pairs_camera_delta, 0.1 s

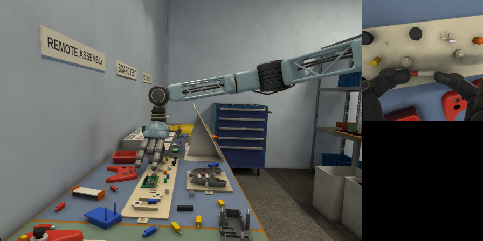R -104 177 977, -5 100 0, -19 -1 -98, 42, tips 0 -34 158, 30 122 159, 0 31 160, -30 124 157. Camera 1103, 3 -99 -11

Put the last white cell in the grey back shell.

position x=+0 y=+0 z=+0 grip=-11 thumb thumb_x=+0 thumb_y=+6 thumb_z=+0 index index_x=+0 index_y=+3 index_z=-3 middle middle_x=+0 middle_y=-5 middle_z=+0 ring ring_x=+0 ring_y=-1 ring_z=+1
